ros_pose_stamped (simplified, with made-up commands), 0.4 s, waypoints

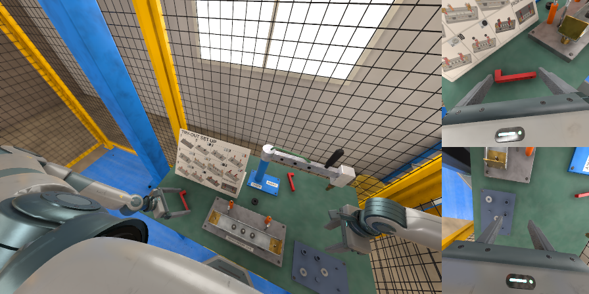R 407 -303 1012, 0 0 -100, 100 -1 0, 72. L 349 349 885, 57 -42 -71, -60 -80 0, 128. Base. Camera 127 32 1668, 63 26 -73, 39 -92 0
right_pose: {position: {x: 0.4069, y: -0.3031, z: 1.0124}, orientation: {x: -0.711, y: -0.703, z: -0.001, w: 0.002}}
right_gripper: {position: 0.0717}
left_pose: {position: {x: 0.3490, y: 0.3490, z: 0.8849}, orientation: {x: 0.877, y: -0.290, z: 0.364, w: 0.121}}
left_gripper: {position: 0.1280}
base: {forward: 0.0000, left: 0.0000, turn_left: 0.000}

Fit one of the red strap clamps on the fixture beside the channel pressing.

right_pose: {position: {x: 0.4068, y: -0.3032, z: 1.0124}, orientation: {x: -0.711, y: -0.703, z: -0.002, w: 0.002}}
left_pose: {position: {x: 0.3488, y: 0.3491, z: 0.8731}, orientation: {x: 0.877, y: -0.290, z: 0.363, w: 0.120}}
